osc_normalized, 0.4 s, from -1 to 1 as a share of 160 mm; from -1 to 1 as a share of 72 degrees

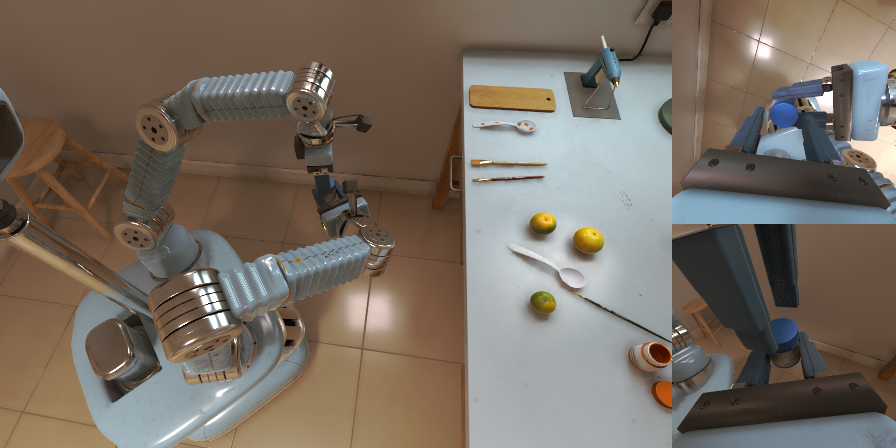R 451 -84 17, 17 92 -34, 98 -18 0, 40. L 451 -80 69, 0 -1 -100, -57 -82 0, 55. Camera 218 -514 704, 25 44 -86, 81 -59 -6

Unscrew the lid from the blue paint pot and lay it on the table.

[0.000, 0.000, 0.000, 0.000, 0.000, 0.000, 0.36, 0.001, 0.000, -0.085, 0.000, 0.000, 0.000, -0.17]
